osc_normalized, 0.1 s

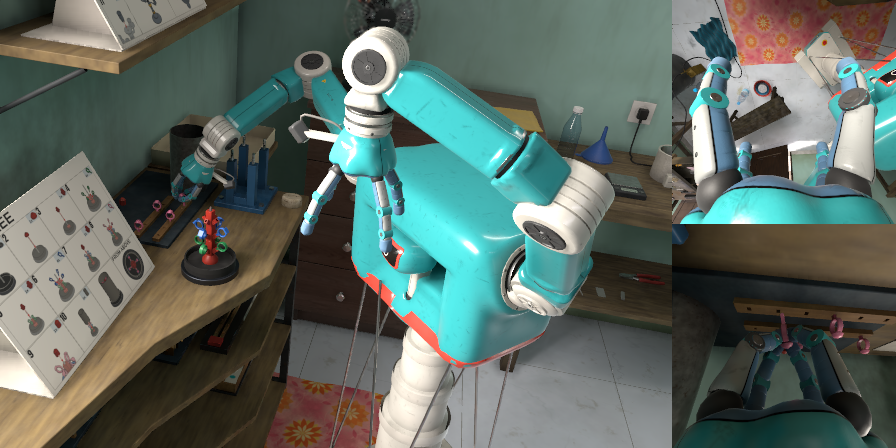R 373 -610 882, 37 -32 -87, 92 21 32, 2, tips 0 -6 124, 9 0 123, 0 9 124, -7 0 124. L 412 204 1260, 0 0 -100, 0 -100 0, 126, tips 0 73 123, 73 0 123, 0 -73 123, -73 0 123. Base. Camera 864 817 1679, -49 -72 -49, -85 51 10

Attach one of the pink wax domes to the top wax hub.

[-0.005, 0.105, 0.045, -0.059, 0.096, 0.195, 1.00, 0.000, 0.000, 0.000, 0.000, 0.000, 0.000, 0.000, 0.000, 0.000, 0.000, 0.000, 0.000, 0.000, 0.000, 0.000, 0.000, 0.000, 0.000, -1.00, 0.000, 0.000, 0.000, 0.000, 0.000, 0.000, 0.000, 0.000, 0.000, 0.000, 0.000, 0.000, 0.000, 0.000, 0.000]
